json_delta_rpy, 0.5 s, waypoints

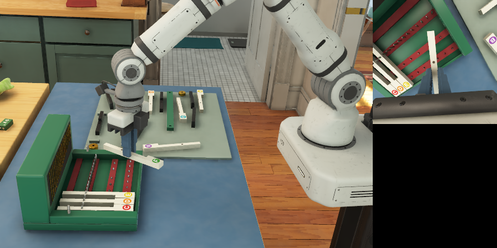R 628 83 981, 0 0 -100, -60 -80 0, 11. Camera 647 1046 1571, -15 -87 -47, -99 14 5

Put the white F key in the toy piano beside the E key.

{"arm": {"position": {"x": 64.3, "y": 77.2, "z": -11.4}, "rotation": {"roll": -0.2, "pitch": 0.0, "yaw": 31.0}, "grip": 0.00}}
